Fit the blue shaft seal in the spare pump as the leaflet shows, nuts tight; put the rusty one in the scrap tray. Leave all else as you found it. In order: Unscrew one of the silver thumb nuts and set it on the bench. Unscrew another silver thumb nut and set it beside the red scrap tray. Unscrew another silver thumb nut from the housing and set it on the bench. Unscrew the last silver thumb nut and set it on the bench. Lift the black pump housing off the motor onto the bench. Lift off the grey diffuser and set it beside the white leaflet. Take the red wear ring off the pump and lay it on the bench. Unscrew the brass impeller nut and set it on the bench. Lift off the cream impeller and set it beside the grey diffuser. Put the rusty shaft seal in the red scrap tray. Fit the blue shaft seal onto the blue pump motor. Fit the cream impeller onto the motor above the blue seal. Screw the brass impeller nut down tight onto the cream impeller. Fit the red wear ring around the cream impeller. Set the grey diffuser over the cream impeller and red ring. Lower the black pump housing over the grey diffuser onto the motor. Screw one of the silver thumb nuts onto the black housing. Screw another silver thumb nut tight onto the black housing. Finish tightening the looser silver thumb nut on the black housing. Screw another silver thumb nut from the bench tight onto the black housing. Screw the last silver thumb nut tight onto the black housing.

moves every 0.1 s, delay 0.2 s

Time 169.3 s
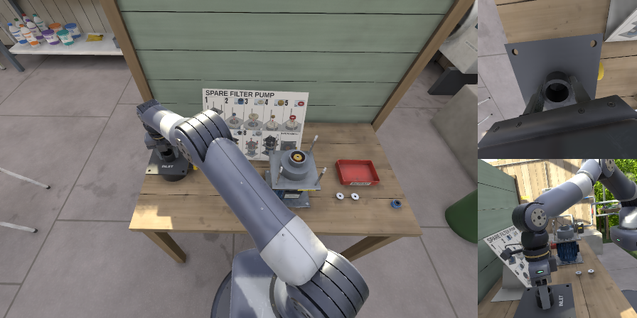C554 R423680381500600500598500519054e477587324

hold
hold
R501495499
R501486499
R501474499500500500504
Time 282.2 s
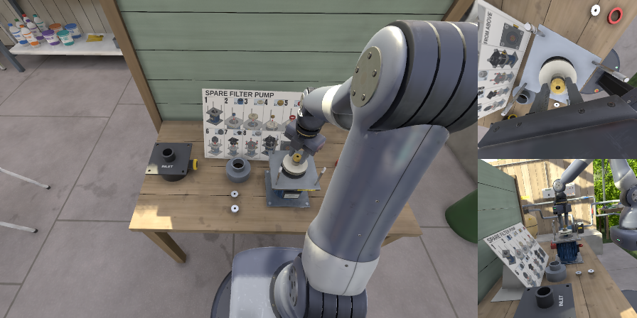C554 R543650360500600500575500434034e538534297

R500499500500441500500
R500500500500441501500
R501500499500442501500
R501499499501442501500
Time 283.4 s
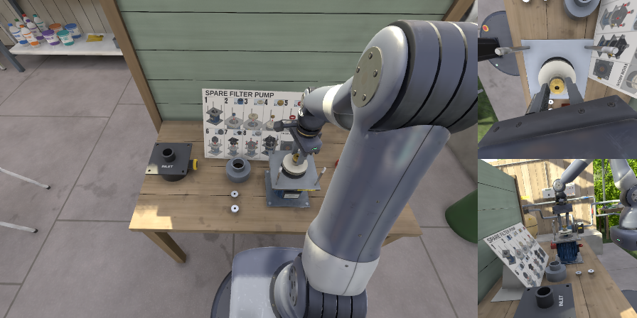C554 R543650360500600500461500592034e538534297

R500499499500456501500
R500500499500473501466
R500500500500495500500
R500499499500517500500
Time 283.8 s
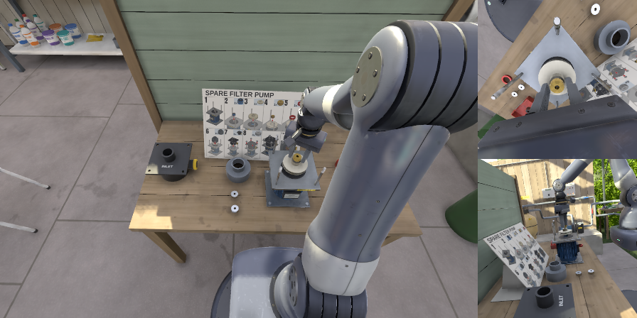C554 R543650360500600499410500543034e538534297

R500499500500538500500
R500499499500552499500
R500499500500558499500
R499499500500559499500
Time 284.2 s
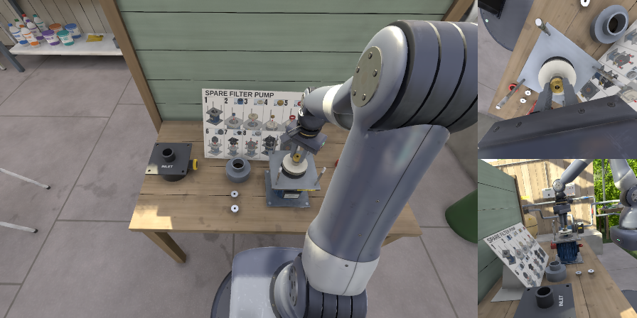C554 R543650360500600499430500571024e538534297

R499499500500559499500
R499499500500559500500
R499499500500559500500
R499499500500559500500
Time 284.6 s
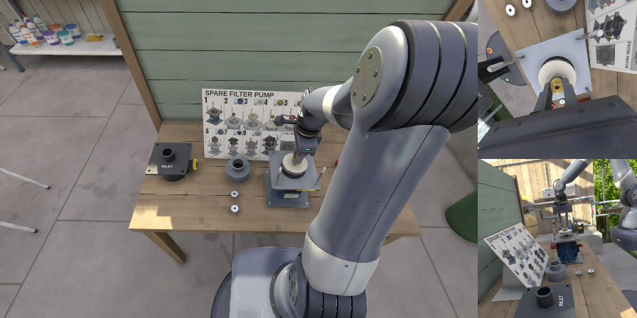C554 R543650360500600500511500599023e538534297

R499499500499559500500
R500499501499559499500
R500499501499559499500
R500499501500559500500
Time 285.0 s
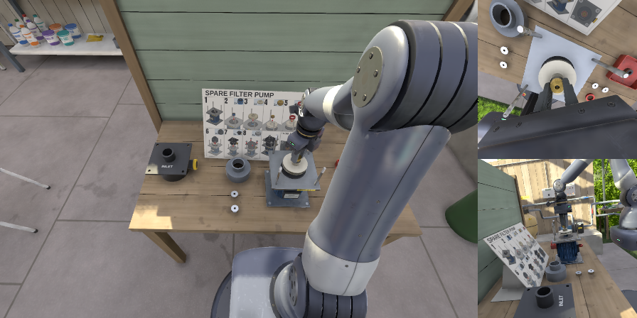C554 R543650360500600500584500554023e538534297

R500499501500559499500
R500499501500559499500
R500499501500559499500
R500499501500559499500
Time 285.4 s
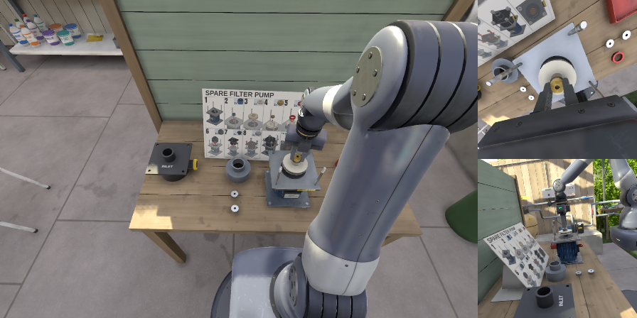C554 R543650360500600499595500468023e538534297

R500499501500560499500
R501499501500559499500
R501499500499558499500
R501499500499559499500
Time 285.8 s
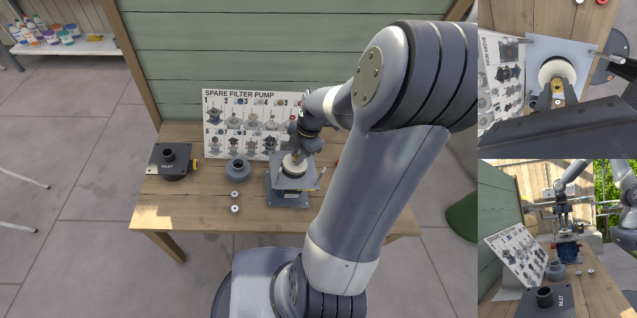C554 R543650360499600500533500406023e538534297

R501499500499559499500
R501499500499558499500
R501499500499558499500
R501499500499556499500
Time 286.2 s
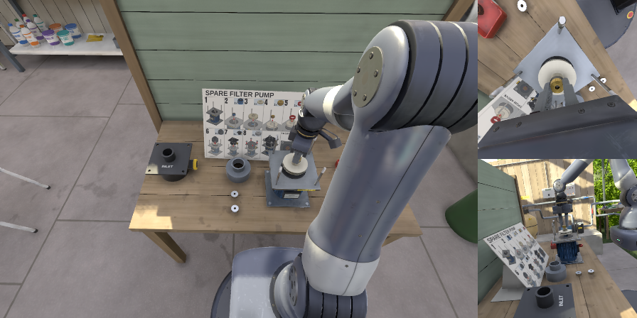C554 R543650360500600501448500415023e538534297

R500499500499544499500
R500499499499529500500
R500499499500515500500
hold
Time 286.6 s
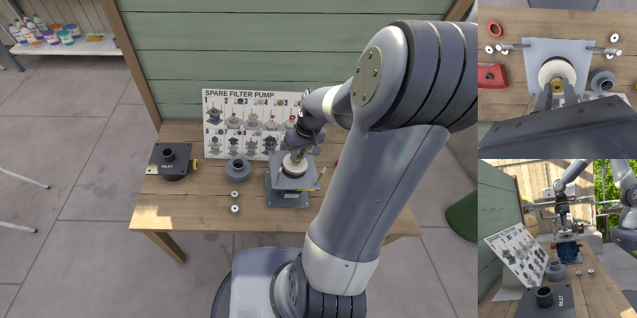C554 R543650360500600500404500472023e538534297

hold
hold
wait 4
R500499499500490500511
R500499499500477500500
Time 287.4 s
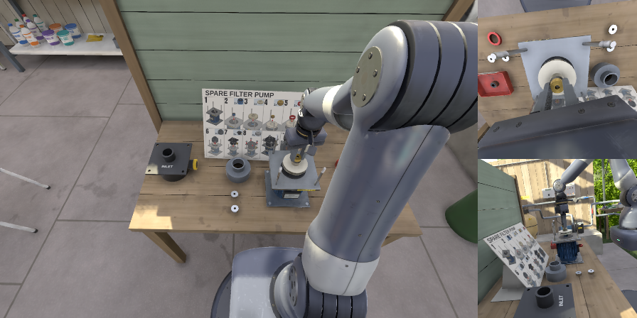C554 R543650360500600500402500480023e538534297

R500499499500461500500
R500499499500449501500
R500499500500442501500
R501500500500442500500
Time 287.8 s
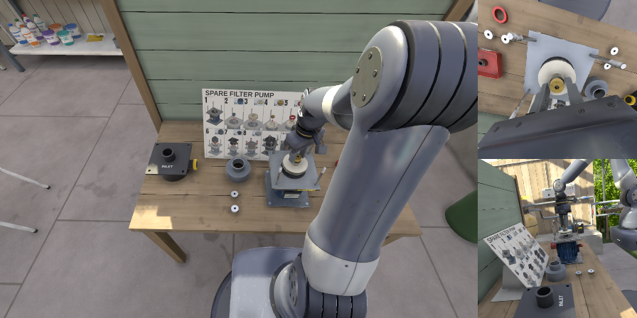C554 R543650360500600500420500440034e538534297

R501500499500441500500
R500500499500441501500
R500499499500441501500
R501500499500442501500
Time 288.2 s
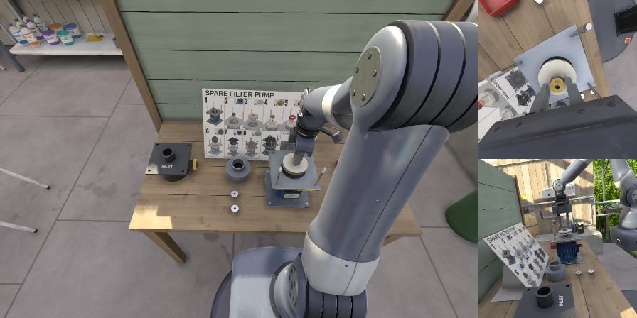C554 R543650360500600500496500400034e538534297

R501500499500441501500
R500500500500441501500
R500499500501441501500
R500499499501441501500
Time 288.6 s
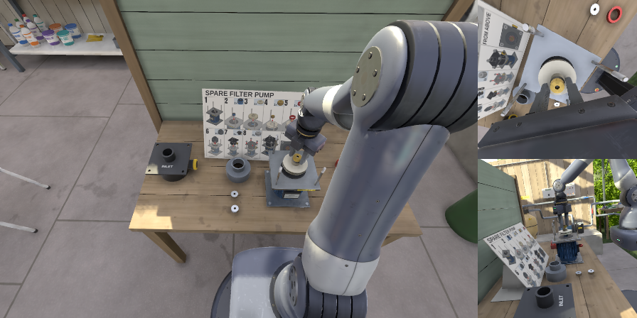C554 R543650360500600499575500434034e538534297

R501499499500441500500
R500500500500441500500
R500500500500441501500
R500500499500442501500
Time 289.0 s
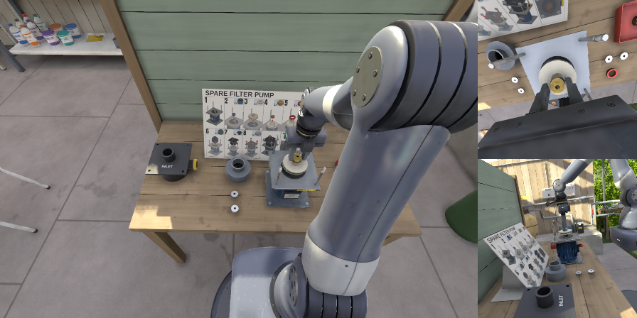C554 R543650360500600499598500518034e538534297

R501499499501442500500
R501499499501441500500
R500500499500440501500
R500500500500442501500
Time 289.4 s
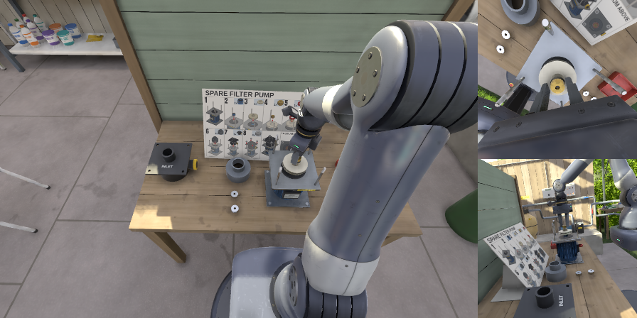C554 R543650360500600500548500588034e538534297

R501499500500441501500
R501499499501441500500
R500500499501441500500
R500500499500444501500
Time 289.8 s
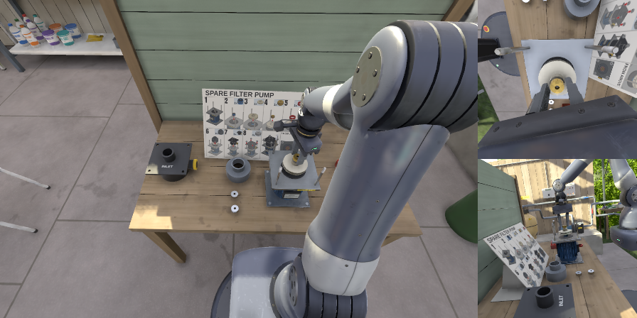C554 R543650360500600499462501592034e538534297

R500500500500457501500
R500499500500472500466
R500499499500495500500
R501500499500517500500
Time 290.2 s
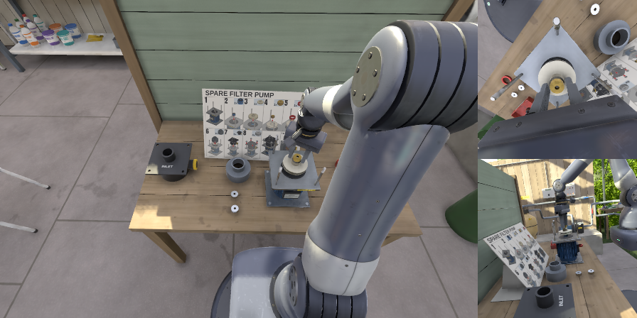C554 R543650360500600499410500543034e538534297

R500500499500538500500
R500500500500552499500
R500500500500558499500
R500500500500559499500
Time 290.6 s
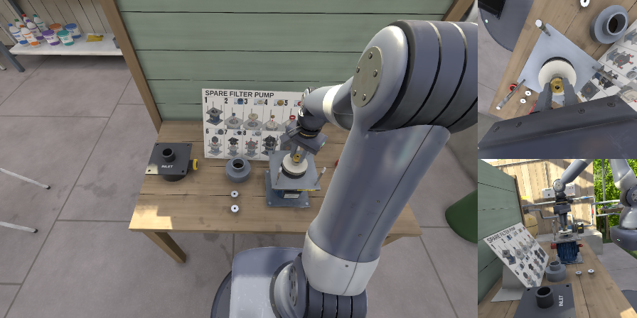C554 R543650360500600500430500571024e538534297

R500500500500559499500
R500500500499559499500
R500500500499558500500
R500500500500558500500
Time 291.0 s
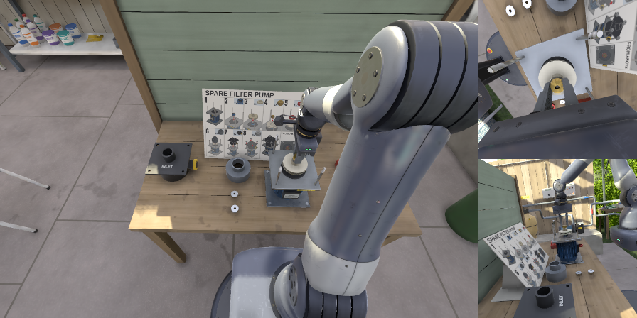C554 R543650360500600500512500599023e538534297

R500500499500558500500
R500500499499558499500
R500500499499559499500
R500500499500560499500
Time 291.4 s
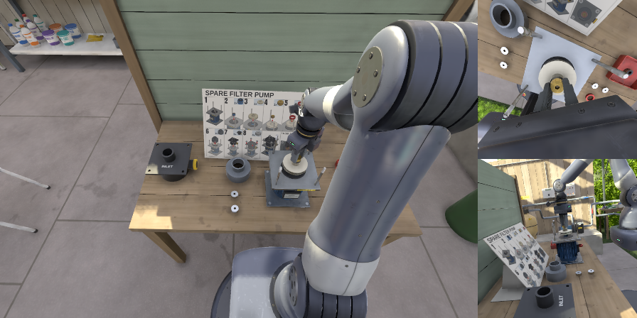C554 R543650360500600500584500554023e538534297

R500500499500559499500
R500500499500559499500
R500500499499559499500
R500500500499559499500
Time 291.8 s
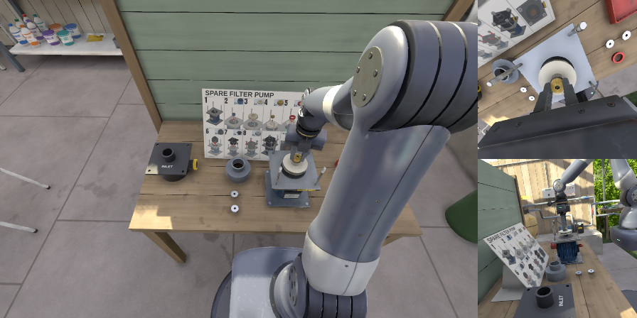C554 R543650360500600500594500467023e538534297

R500500500499558499500
R500500500499559499500
R500500500500558499500
R500500500500558499500
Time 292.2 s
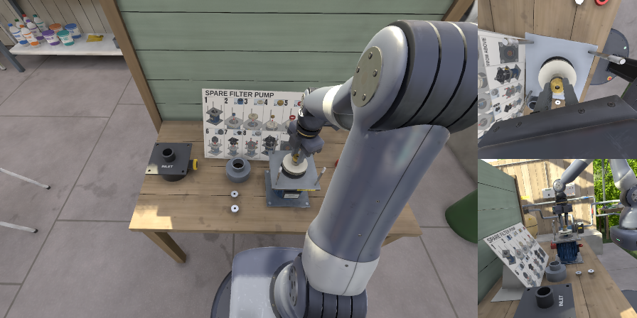C554 R543650360500600500533500406023e538534297

R500500500499559499500
R500500500499559499500
R500500500500558500500
R500500500500556500500
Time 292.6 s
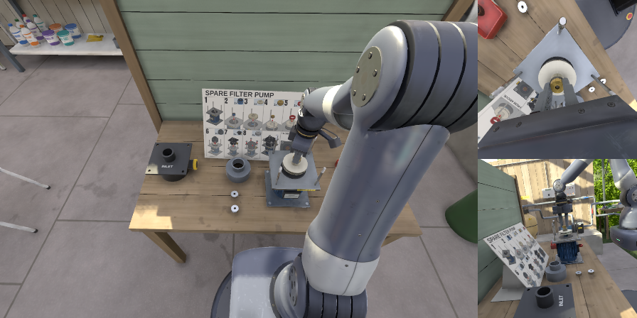C554 R543650360500600500447500415023e538534297

R500500500500545500500
R500500500500529499500
R500500500500514499500
hold
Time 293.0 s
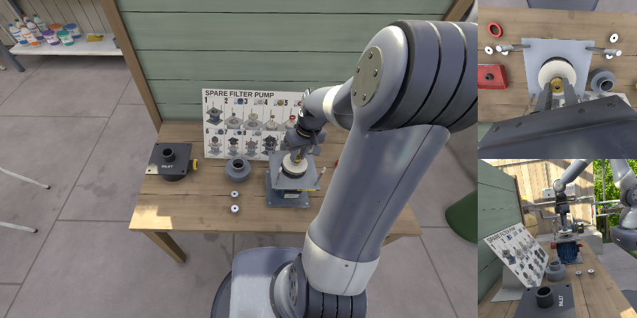C554 R543650360500600500404500472023e538534297

R500500500500501500500
hold
hold
R500500500500489500511
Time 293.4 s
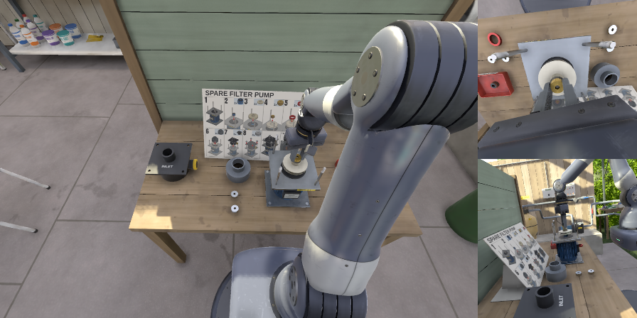C554 R543650360500600500402500481023e538534297

R500500500500477500500
R500500499500462500500
R500500499500448501500
R500499499500442501500
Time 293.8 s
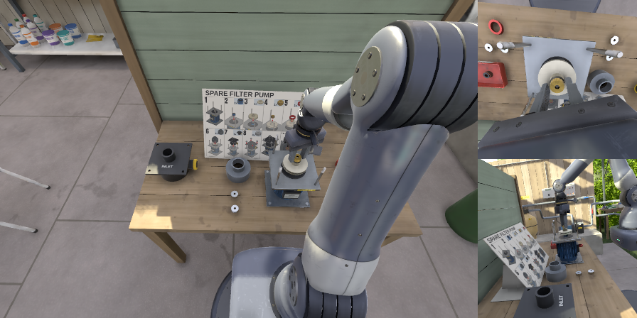C554 R543650360500600500409500458034e538534297

R501499500500441501500
R501499499501441501500
R500500499501441501500
R500500499500442500500
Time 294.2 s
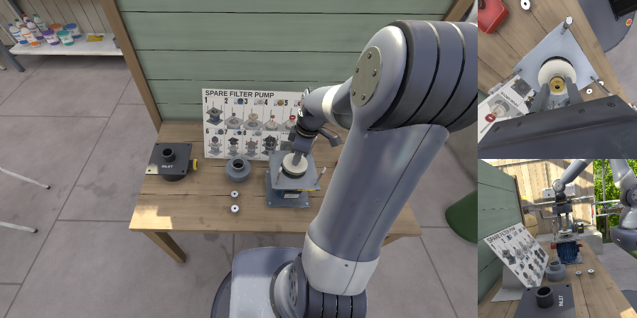C554 R543650360500600499474499403034e538534298

R500500500500442500500
R500500500500441501500
R501499499500441501500
R501499499501441501500
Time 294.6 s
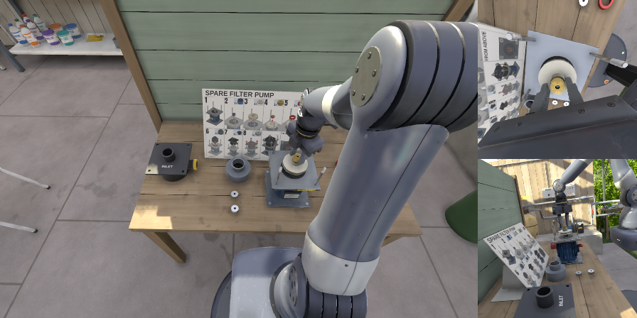C554 R543650360500600499559499419034e538534298

R500500499501442501500
R500500500500442500500
R500500500500442500500
R501499500500441501500
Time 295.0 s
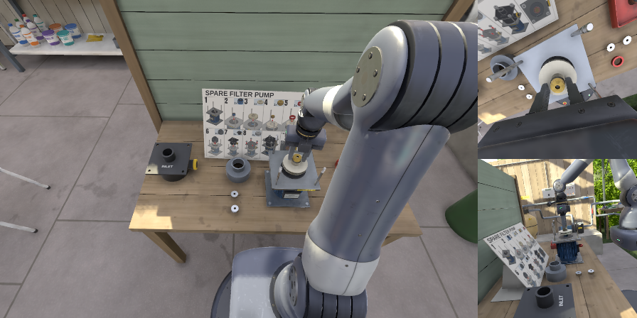C554 R543650360500600500600500495034e538534297

R501499499500442501500
R500500499501442500500
R500500499501441500500
R500499499500442501500
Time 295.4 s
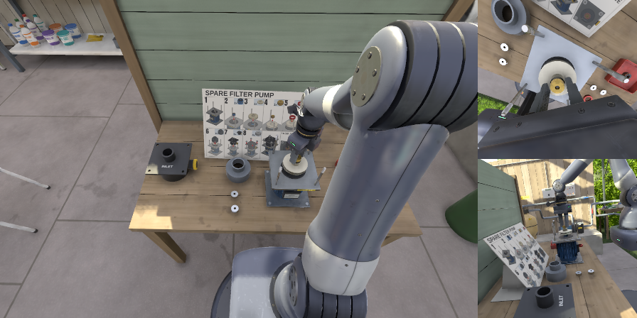C554 R543650360500600499566501575034e538534298

R501499500500442501500
R501500500500441500500
R500500499501441500500
R500500499501441501500
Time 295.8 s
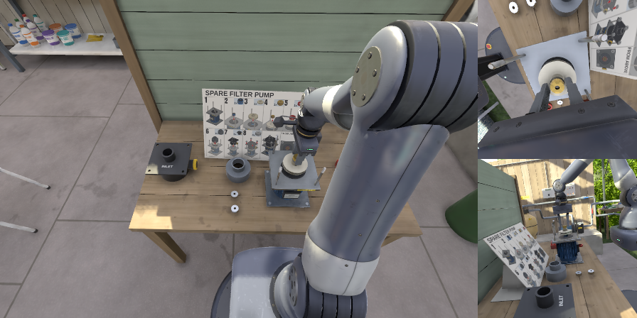C554 R543650360500600499483501599034e538534297

R501499499500444501500
R500499500500457500500
R500500500500473500466
R500500499500495500500
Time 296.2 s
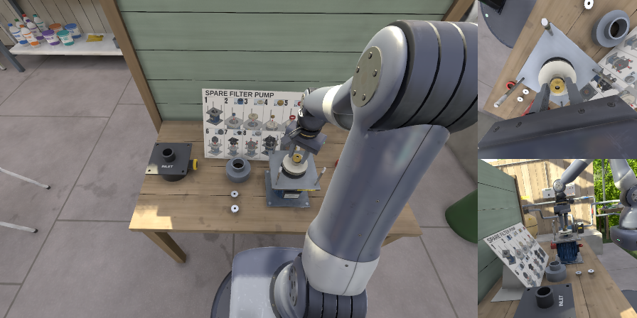C554 R543650360500600500415500552034e538534297

R501500499500517500500
R500499500500536500500
R500499500500550500500
R500499500500557499500
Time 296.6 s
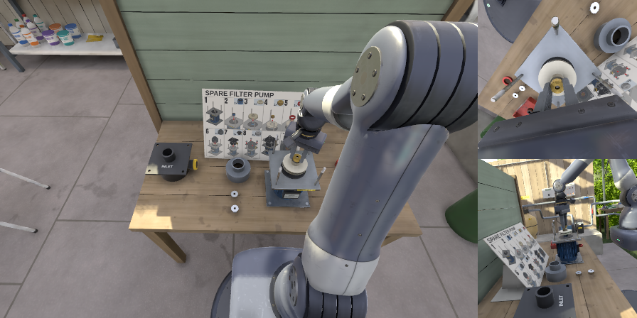C554 R543650360500600499417500555024e538534298

R500499500500557499500
R500499500500557499500
R500500500500557499500
R500500500499557499500
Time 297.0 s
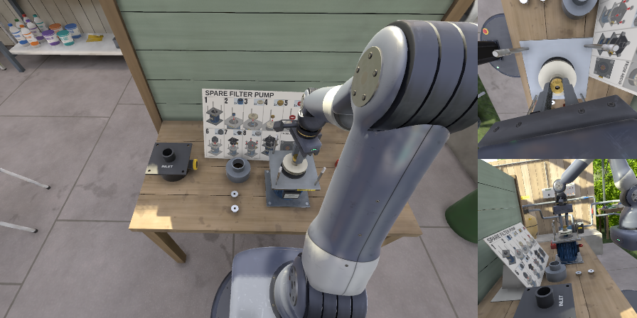C554 R543650360500600500486500599023e538534297

R500500499499558499500
R500500499499558499500
R500500499499556500500
R500499499499550500500
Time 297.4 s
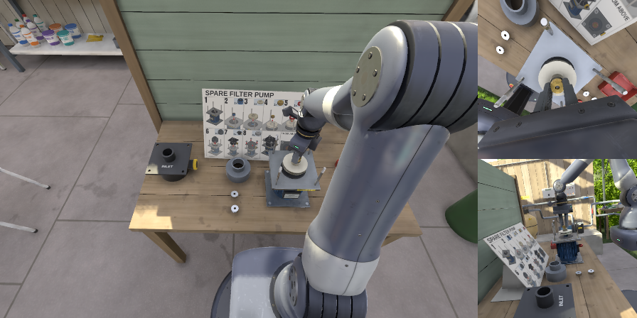C554 R543650360500600500567500574023e538534297

R500499499499544500500
R500499499499537500500
R500499499499531500500
R500499499499528500500
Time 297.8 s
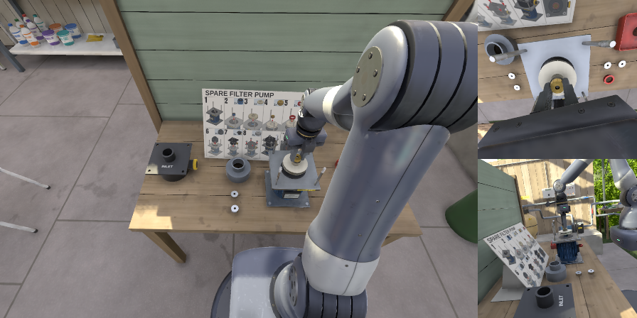C554 R543650360500600500599500510023e538534297

R500499499499528500500
R500499499499528500500
R500499499499529500500
R500499499499529499500
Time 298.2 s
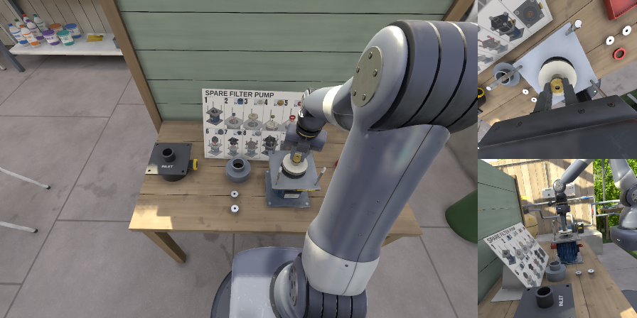C554 R543650360500600500594500467023e538534297

R500499499499528499500
R500499499500528500500
R500499499500529500500
R500499499500528499500
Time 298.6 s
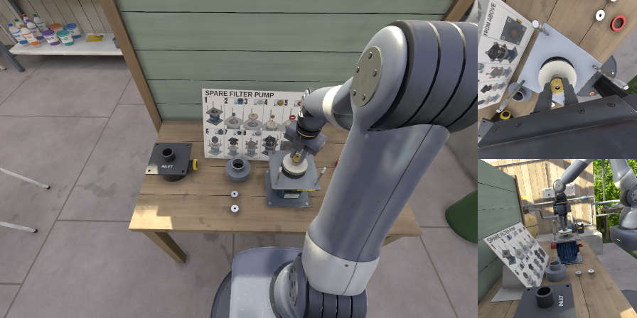C554 R543650360500600500571500430023e538534297

R500499499499529499500
R500499500499529500500
R500499500500529500500
R500500499500493500500
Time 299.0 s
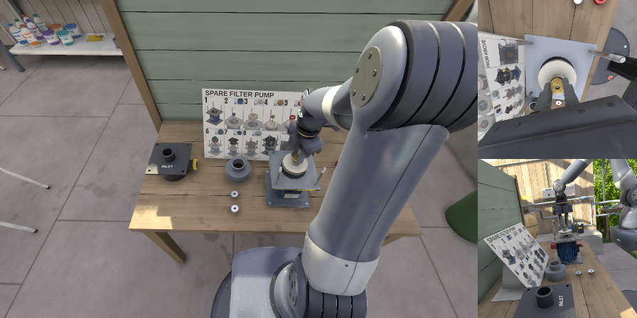C554 R543650360500600500537499407024e538534297

hold
hold
hold
hold
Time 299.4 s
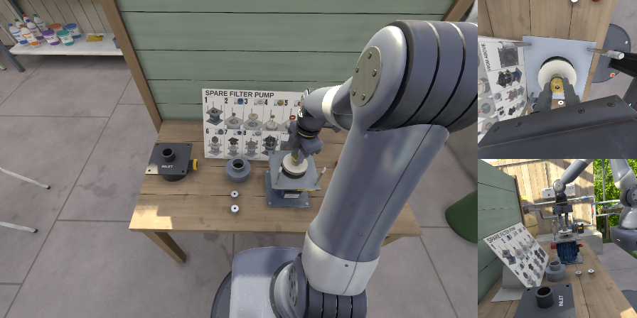C554 R543650360500600500537500407024e538534298

R501500499500507500500
R501500499500515500500
R501500499500517500500
R501500499500515500500
R501499499500510499500
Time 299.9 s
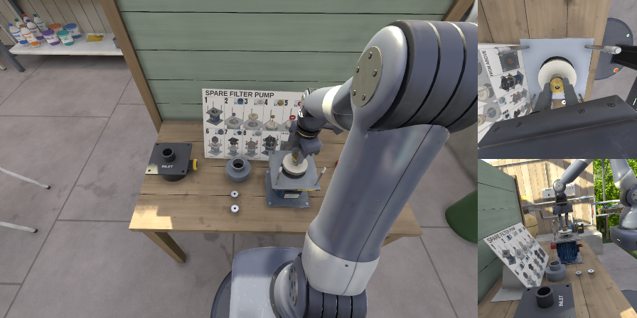C554 R543650360500600500526500403024e538534297

R500499499500505499520
hold
hold
R501500500
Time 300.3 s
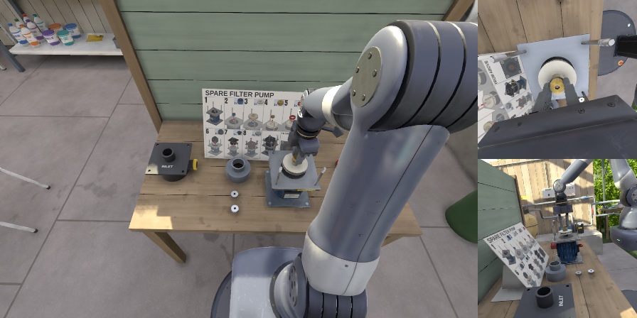C554 R543650360501600500515500401031e538534297

R501498500500500500518
R500489500
R501478499500499500500
R505465497500496501500
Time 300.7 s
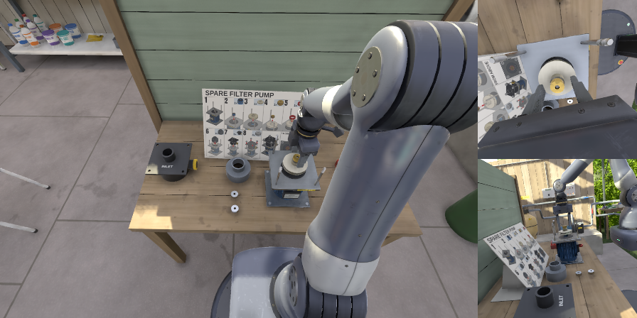C554 R543650360501600500515500401058e538534297

R511457494500493501500
R522462489500491500500
R533476484500490500500
R542494480500488500500
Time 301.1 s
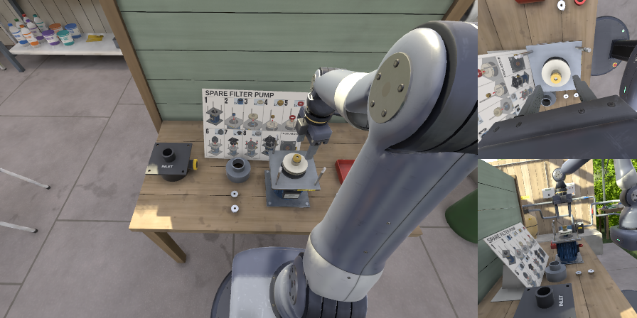C554 R547634358500600500522500402062e538531288

R547510476500486500500
R547522477500485500500
R545530478500485499500
R541535480500485499500
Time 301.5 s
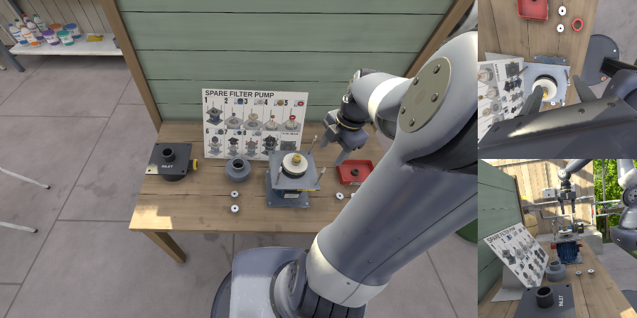C554 R566633349500600500540501409062e541529281

R539539481500484500500
R536542482500485500500
R533544483500485499500
R530547485500485499500
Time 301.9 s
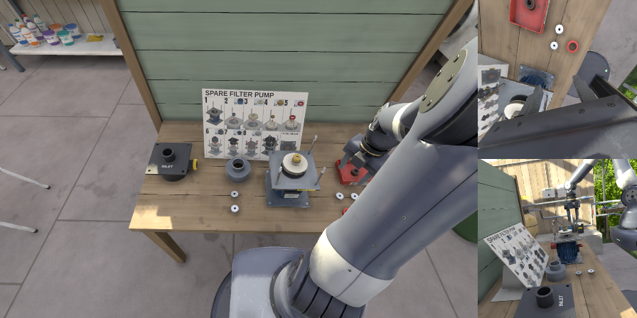C554 R584649341499600500561501421062e550532287

R527549487500486499500
R522552489500488499500
R517551492500490499500
R510544495500492500500
